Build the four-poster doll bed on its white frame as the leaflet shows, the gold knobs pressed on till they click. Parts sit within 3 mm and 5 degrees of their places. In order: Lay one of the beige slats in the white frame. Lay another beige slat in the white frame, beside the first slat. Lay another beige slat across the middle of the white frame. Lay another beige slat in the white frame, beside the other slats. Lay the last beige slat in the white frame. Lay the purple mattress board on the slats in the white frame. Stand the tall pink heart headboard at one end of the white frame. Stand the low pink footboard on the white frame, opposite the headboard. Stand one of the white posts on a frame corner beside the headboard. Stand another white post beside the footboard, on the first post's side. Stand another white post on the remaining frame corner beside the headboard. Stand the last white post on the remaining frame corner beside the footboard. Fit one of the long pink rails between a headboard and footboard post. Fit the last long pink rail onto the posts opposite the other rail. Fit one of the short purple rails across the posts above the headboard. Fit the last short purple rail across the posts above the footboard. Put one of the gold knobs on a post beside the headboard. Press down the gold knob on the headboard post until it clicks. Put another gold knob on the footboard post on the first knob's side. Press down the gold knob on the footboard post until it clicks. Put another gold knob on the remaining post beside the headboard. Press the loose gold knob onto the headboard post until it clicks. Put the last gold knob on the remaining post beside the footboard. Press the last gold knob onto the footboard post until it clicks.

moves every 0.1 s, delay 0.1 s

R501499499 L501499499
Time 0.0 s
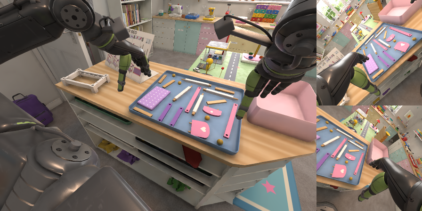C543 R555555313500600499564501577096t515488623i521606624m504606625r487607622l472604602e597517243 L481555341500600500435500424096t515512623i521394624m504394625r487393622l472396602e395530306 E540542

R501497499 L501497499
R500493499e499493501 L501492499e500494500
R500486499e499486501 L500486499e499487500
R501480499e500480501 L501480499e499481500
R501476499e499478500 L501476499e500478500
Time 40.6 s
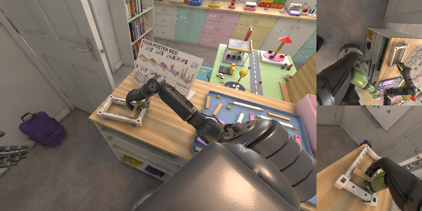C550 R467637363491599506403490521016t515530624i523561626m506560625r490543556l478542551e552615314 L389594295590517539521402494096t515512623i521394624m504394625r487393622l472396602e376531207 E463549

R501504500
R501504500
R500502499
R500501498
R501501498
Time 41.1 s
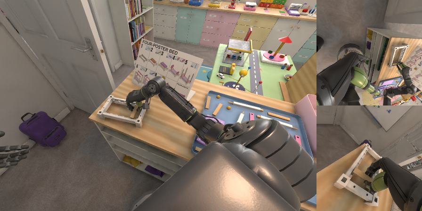C550 R467638363491599506403490521016t515530624i523561626m506560625r490543556l478542551e552616313 L389594295590517539521402494096t515512623i521394624m504394625r487393622l472396602e376531207 E463549

R501502499498501501500
R501502500495501501500
R501503501496500501500
R501503500
R502502499
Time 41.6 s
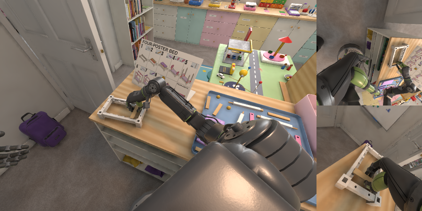C550 R467640363489599502403489522016t515530624i523561625m506560625r490543556l478542551e551616313 L389594295590517539521402494096t515512623i521394624m504394625r487393622l472396602e376531207 E463549

R503501499500500499500
R502501500499500495500
R500502500498500492500
R499502500498500493500
R499503500499500496500
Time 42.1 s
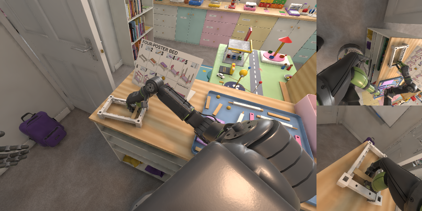C550 R468642363497600500403497522016t515530624i523561626m506560625r490543556l478542551e550615315 L389594295590517539521402494096t515512623i521394624m504394625r487393622l472396602e376531207 E463549

hold
hold
hold
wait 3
R501499500
R502500500
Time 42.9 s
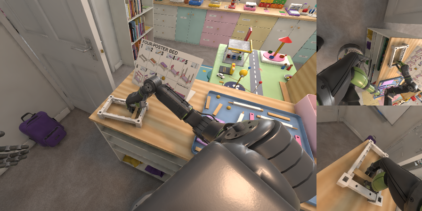C550 R467643363499600499403500522016t515530624i523561626m506560625r490543556l478542551e548614316 L389594295590517539521402494096t515512623i521394624m504394625r487393622l472396602e376531207 E463549

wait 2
Rt500508498i500497499m500495498
Rt500503500i500499500m500498500
Rt500499500i500501500m500501500
Rt500497500i500503500m500503500
Rt500497500i500503500m500503500
hold
Rt500501500i500503500m500504500r500499502l500499501
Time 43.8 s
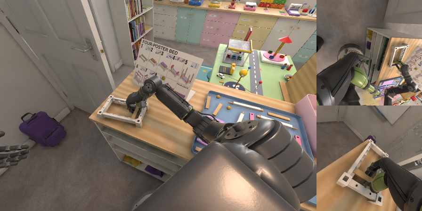C550 R468643363499600499403500522022t515527624i524564626m506563625r490543556l478542551e548614316 L389594295590517539521402494096t515512623i521394624m504394625r487393622l472396602e376531207 E463549

Rt500501500r500500503
R500498500
R500495500r500500504l501499505
R501492499t500497500i500503500m500503500l500500504
R505491500r500497504l500499503
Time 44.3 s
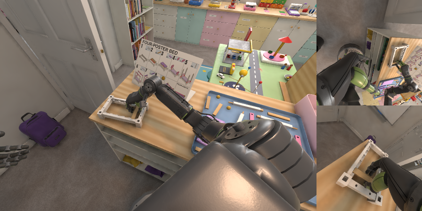C550 R467642363499600499403500522024t515527624i524566626m506567625r490543559l478541553e548614316 L389594295590517539521402494096t515512623i521394624m504394625r487393622l472396602e376531207 E463549

R512490500r500498504l501498503
R524489501l501498503
R537489502500501499500
R547490503500502500500r500500502
R552492503499504500500l500501501e536496490
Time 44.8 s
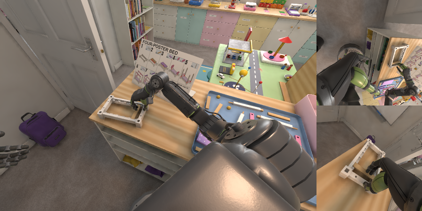C550 R477637364500600500403500523029t515525624i524569626m507569625r490540565l479538558e556613316 L389594295590517539521402494096t515512623i521394624m504394625r487393622l472396602e376531207 E463549

R553494504499505500500
R553495504500506500500
R553496503500507500500
R553496503500507500500
R553496503500507499500e528492481
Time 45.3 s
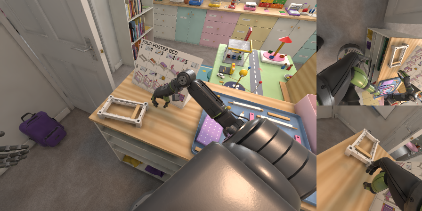C550 R506634366499600500406499533030t515525624i524569626m506569625r490540566l479539559e577609308 L389594295590517539521402494096t515512623i521394624m504394625r487393622l472396602e376531207 E463549

R553496504500507499500e523494481
R553496504500507500500
R553496503500507500500
R553495503500507499500
R552495503499506499500
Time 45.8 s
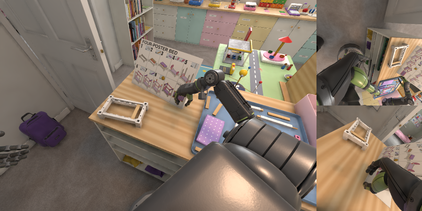C550 R535632368499600500411499545030t515525624i524569626m506569625r490540566l479539559e591606296 L389594295590517539521402494096t515512623i521394624m504394625r487393622l472396602e375532207 E463549

R552496503500506499500
R553496503500507499500
R553496503500507499500
R553497503500507500500
R552502503500506500500
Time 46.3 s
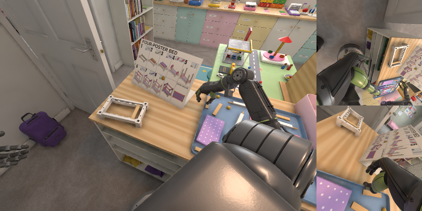C550 R564630370500600500417500556030t515525624i524569626m506569625r490540566l479539559e597602289 L389593295590517539521402494096t515512623i521394624m504394625r487393622l472396602e375532207 E463549

R549508503500505499500
R539517502500503499500
R528524501
R515523500
R505518499
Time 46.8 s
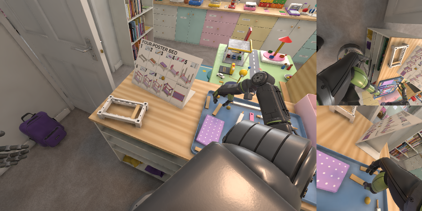C550 R587637372499600500422499563030t515525624i524569626m506569625r490540566l479539559e599601287 L389593296590517539521402494096t515512623i521394624m504394625r487393622l472396602e375532207 E463549

R500510499
hold
hold
hold
hold
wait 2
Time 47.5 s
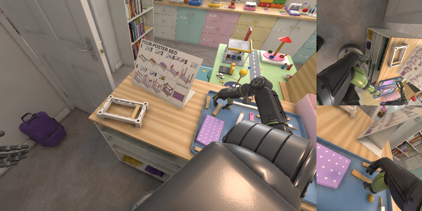C550 R589643372500600500422500562030t515525624i524569626m506569625r490540566l479539559e598602287 L389594296590517539521402494096t515512623i521394624m504394625r487393622l472396602e375532207 E463549

hold
R499501500
R499504501
R500507501
R500509500
R500510499
R500509499
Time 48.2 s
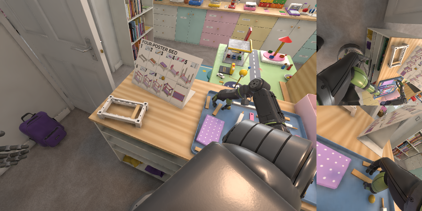C550 R588646373500600500422500563030t515525624i524569626m506569625r490540566l479539559e597603288 L389594296590517539521402494096t515512623i521394624m504394625r487393622l472396602e375532207 E463549

R500507499
R500505499
R500503499
hold
Ri500501500
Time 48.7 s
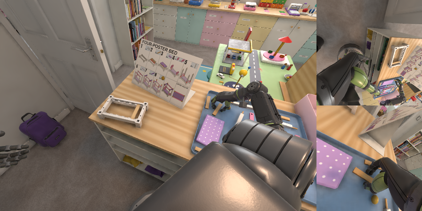C550 R589650373500600501422500562029t515525624i524569625m506569625r490540566l479539559e596604288 L389594296590517539521402494096t515512623i521394624m504394625r487393622l472396602e375532207 E463549

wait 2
R500501498
R500500498t500505500i500496500m500495500
hold
Ri500495500m500495500
Rt500505500i500495500m500495500
R500500499i500495500m500495500
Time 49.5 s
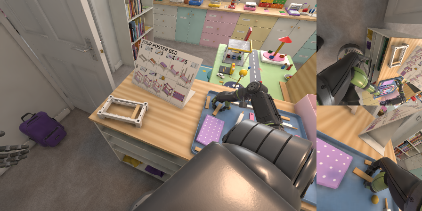C550 R589650373500600500422500563021t515528624i524565625m506564625r490540566l479539559e596604288 L389594296590517539521402494096t515512623i521394624m504394625r487393622l472396602e375532207 E463549

Rt500505500i500495500m500495500
Rt500501500i500499500m500499500
Rt501506498i499498499m500498499r500500499
Rt501511497i499496499m500496498r500500497l500500498
Rt501514496i499495498m499495497l501500497
Rr500500497
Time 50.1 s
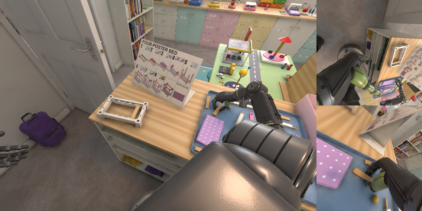C550 R589650373500600500422500563016t515530624i523561626m507561625r490540565l479539558e596604288 L389594296590517539521402494096t515512623i521394624m504394625r487393622l472396602e375532207 E463549

Ri499494498m499494498r500500497l501501498
R500499499r500500497l500500498
R500491499r500500497l500500498
R500481499
R499469499r500500497l500501498
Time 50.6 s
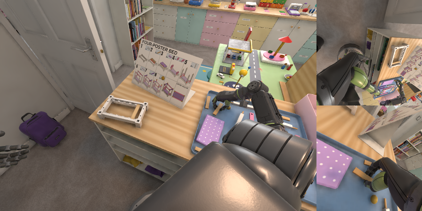C550 R588647373500600500422500562016t515531624i523561625m506561626r490540560l479540555e596604287 L389594296590517539521402494096t515512623i521394624m504394625r487393622l472396602e375532207 E463549

R495460498
R486454498500499500500
R476455498500497501500r499501498l500501498
R464465497501496501500
R454477496501496501500
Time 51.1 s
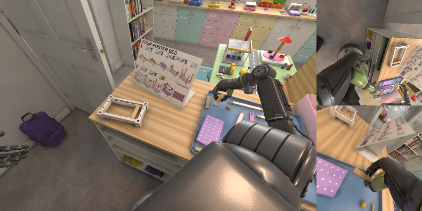C550 R581626373499600501420499560015t515531624i523561625m506561626r490540557l479541552e600599289 L389593296590517539521402494096t515512623i521394624m504394625r487393622l472396602e375532207 E463549

R449488495501495501500r500502499l500501499
R448495496501494501500
R447499496501494501500
R447500496502495502500
R448500495502495502500
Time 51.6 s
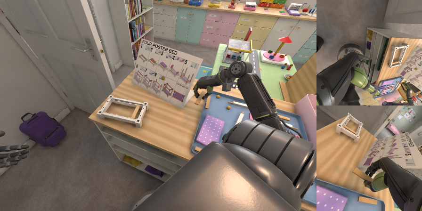C550 R552622371499600502414498552015t515531624i523561625m506561626r490542556l478542551e597600293 L389594296590517539521402494096t515512623i521394624m504394625r487393622l472396602e375532207 E463549

R448500495501495502500
R447500496502494502500
R447500496502494501500
R447499495502495501500
R447499495502495502500e477506521
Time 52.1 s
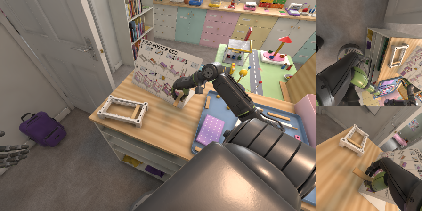C550 R520623369496600505409495542015t515531624i523561625m506561626r490542556l478542551e589602305 L389594295590517539521402494096t515512623i521394624m504394625r487393622l472396602e375532207 E463549

R448500496501494502500e472509521
R447500496501494502500e468509521
R447500496502495502500e465509519
R447500496502495502500e462509517
R447500496502495501500e459509516
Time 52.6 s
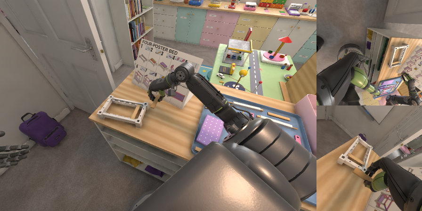C550 R491624367493600506406491532015t515531624i523561625m506561626r490542556l478542551e572606316 L389594295590517539521402494096t515512623i521394624m504394625r487393622l472396602e375532207 E463549

R448501496502495501500t500512497m500494497r500501500
R448505496501496502500
R450510496501497501500
R460517496501498501500
R471523497
